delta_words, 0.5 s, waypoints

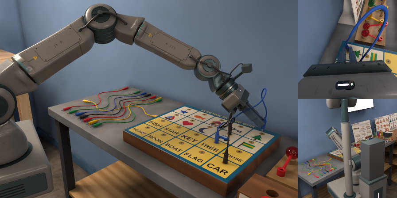R 330 323 694, 69 65 -33, -44 0 -90, 10. Base. Camera 1222, 0 34 94, 100 0 0

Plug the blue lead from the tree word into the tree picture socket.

R down 8 close 10 B500500500
